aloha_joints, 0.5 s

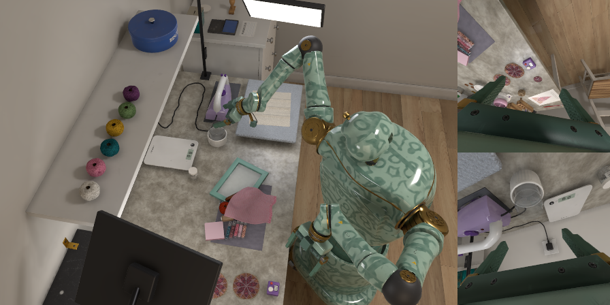R joints 53 138 -80 135 34 -43 124, 279 -642 173, 44 -62 -65, 81 58 0, 110. L joints 131 23 -104 132 112 -95 138, 427 62 199, 42 1 -91, -1 100 0, 110. Torso joints 211. Camera 911 405 1493, -33 -52 -79, -83 56 -2
[2.294, 0.396, -1.810, 2.299, 1.957, -1.656, 2.411, 1.00, 0.933, 2.401, -1.402, 2.353, 0.592, -0.755, 2.157, 1.00, 0.211]

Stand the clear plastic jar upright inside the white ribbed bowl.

[2.295, 0.397, -1.810, 2.300, 1.956, -1.656, 2.411, 1.00, 0.918, 2.429, -1.376, 2.361, 0.616, -0.735, 2.143, 1.00, 0.211]
